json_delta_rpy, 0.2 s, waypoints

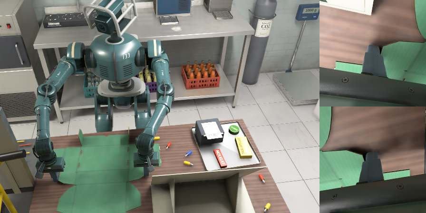R 644 -269 14, 1 1 -100, 0 -100 -1, 0. L 638 145 14, 0 0 -100, 0 -100 0, 0. Base. Camera 1497 157 1132, -77 4 -64, 6 100 0

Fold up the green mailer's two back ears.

{"right": {"position": {"x": 0.1, "y": 8.4, "z": 6.6}}, "left": {"position": {"x": 0.1, "y": -7.8, "z": 6.3}, "rotation": {"roll": 0.0, "pitch": -0.1, "yaw": 0.1}, "grip": 0.01}, "base": {"forward": 0.1, "left": -0.1, "turn_left": 0.0}}
